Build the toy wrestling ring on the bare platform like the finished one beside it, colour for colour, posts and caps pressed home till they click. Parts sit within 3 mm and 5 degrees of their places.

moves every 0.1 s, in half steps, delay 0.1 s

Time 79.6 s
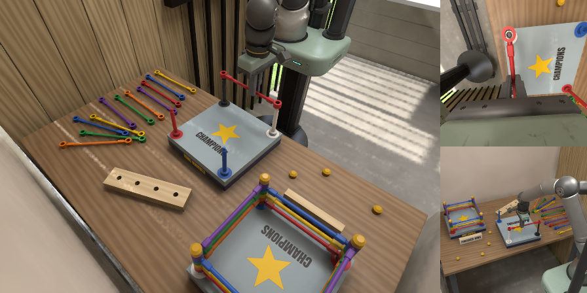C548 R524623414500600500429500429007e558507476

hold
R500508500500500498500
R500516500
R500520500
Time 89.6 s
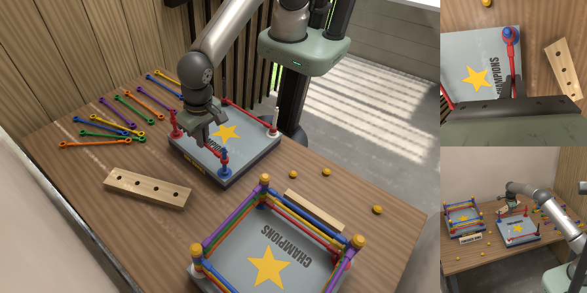C548 R486639376501600500429501430007e534547445

R500542500
R500526500
R500512500
R500504500
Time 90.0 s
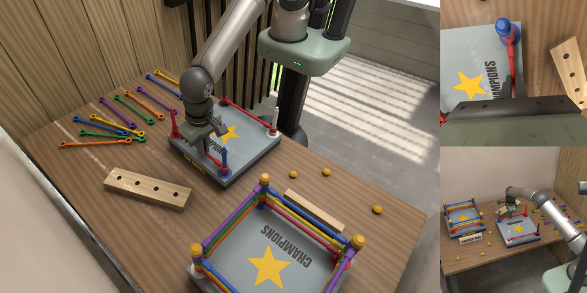C548 R486647377501600500429501430007e534551443

hold
hold
R500500500500500500512
hold
hold
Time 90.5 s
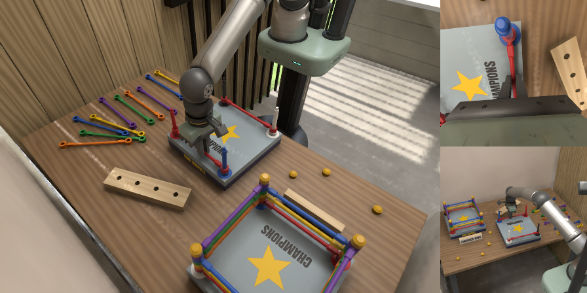C548 R486648376501600500429500430019e533552443

hold
R500486500
R500460500
R500430500
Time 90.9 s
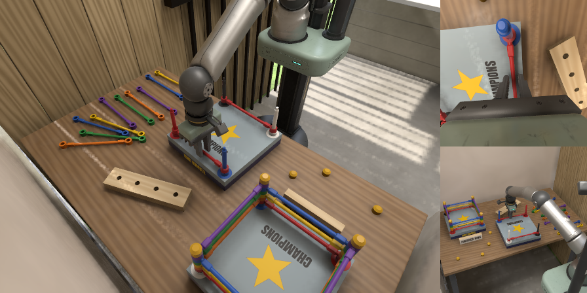C548 R486645376501600500429500430019e534551444

R500408500
R498392502
R495384507
R482400522502500500504
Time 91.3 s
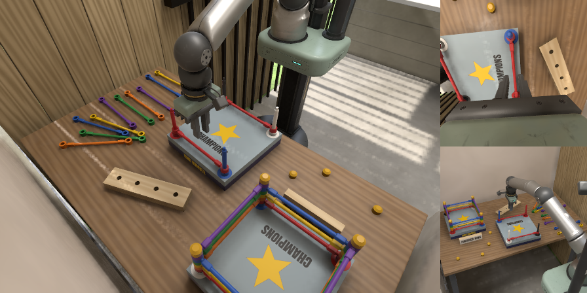C548 R485624377501600499429500430019e535543447

R463432544
R443474567500498500500
R431510584
R424532593
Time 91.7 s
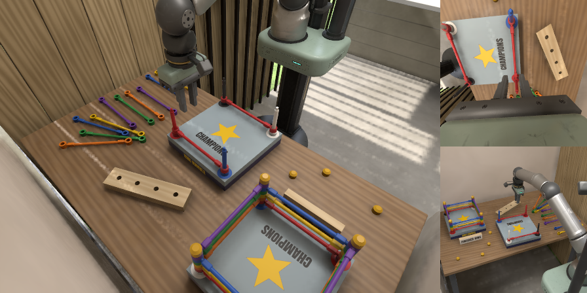C548 R476612388500600500430500429023e533534454

R422538595500498500500
R424538595
R424536593
R422538593
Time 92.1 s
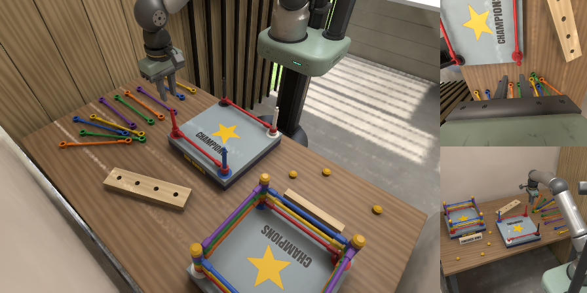C548 R461619406501600500430500428023e525531462

R422538595502498500500
R424538595
R424538593500498502500
R428544591
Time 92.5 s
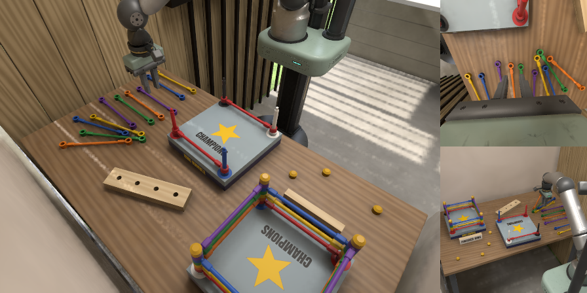C548 R441629430501600500431501427023e515533469

R431556584
R449574562
R472592533500498500500
R491590511
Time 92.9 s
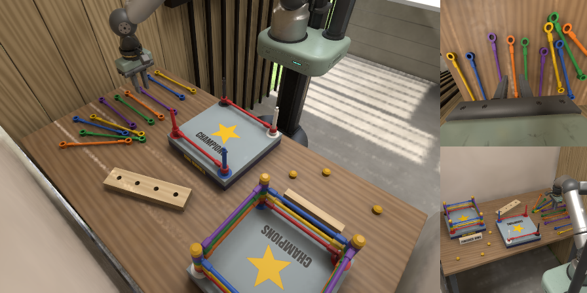C548 R429643446500600500432500427023e503540474

R498574502
R500546500
R500520500
hold
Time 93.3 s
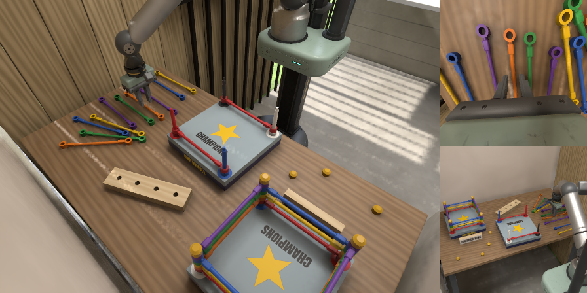C548 R428657447500600500432500427023e499548473

hold
hold
R500510500
R500522500
R500528498
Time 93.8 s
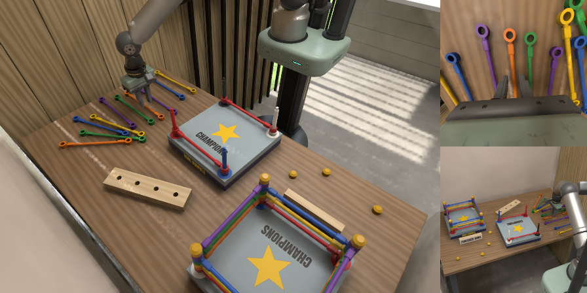C548 R428658447500600500432500427023e498549473

R500524500
R502514500
R500504500
hold
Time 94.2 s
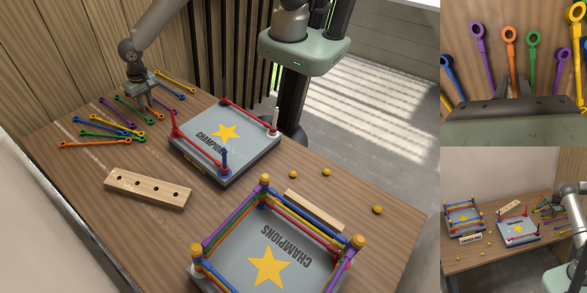C548 R428663447500600500432500427023e497552472

R500500500500500500476
hold
hold
hold
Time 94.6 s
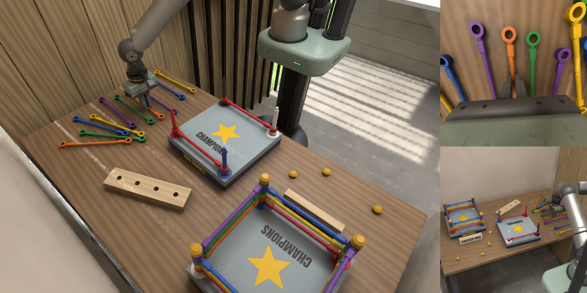C548 R428663446500600500432500427007e497552472

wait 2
R502480500
R508460497500494500500
R531448487500476500500
R556446476500458500500
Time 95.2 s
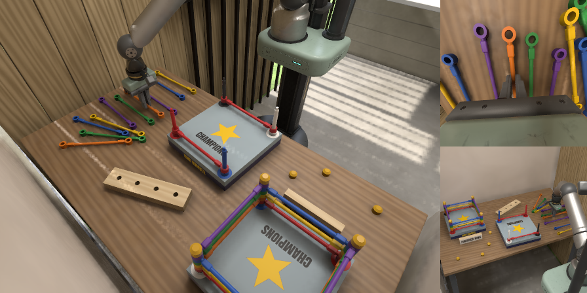C548 R429659446500600500433500425007e499549473

R575438468500444500500
R583434465500436500500
R587432466502434498500
R587432464502434498500
